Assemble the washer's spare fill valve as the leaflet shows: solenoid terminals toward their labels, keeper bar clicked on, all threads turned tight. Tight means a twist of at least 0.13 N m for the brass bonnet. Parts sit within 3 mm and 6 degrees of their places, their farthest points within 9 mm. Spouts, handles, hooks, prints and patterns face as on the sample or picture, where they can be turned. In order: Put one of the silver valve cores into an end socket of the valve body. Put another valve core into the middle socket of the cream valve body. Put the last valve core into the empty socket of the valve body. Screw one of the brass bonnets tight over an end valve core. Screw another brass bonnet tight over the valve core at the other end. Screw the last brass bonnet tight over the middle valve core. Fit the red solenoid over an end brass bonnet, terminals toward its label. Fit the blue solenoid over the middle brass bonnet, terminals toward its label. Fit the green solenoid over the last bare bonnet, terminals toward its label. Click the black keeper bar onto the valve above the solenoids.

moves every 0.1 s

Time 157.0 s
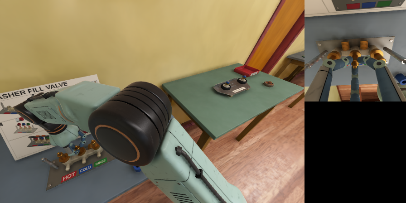C541 R417621303501600500599499488014t500484646i512508646m486507647e495535274

Ri487494493m516490491
R500499499
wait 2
R500498500t500505498i493497497m508495496
Rt500501500i499500500m501500500
R500498500t500498500i502501500m498501500
R500498499500496500500t500496500i503502500m497502500
R500499499500477500500t500496499i503502499m497501499
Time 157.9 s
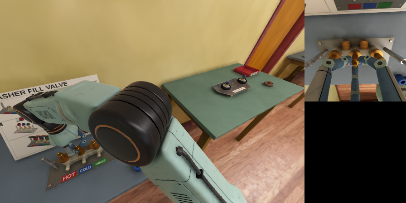C541 R417621303500600500600500495021t500481646i515510647m483509647e495535274

R500500500500456500500
R500500500500447500500t500499500i502501500m498501500
R500500500500445500500i502501500
R500500500500445500500t500499501m499501500
R500500500500445500500i502500501
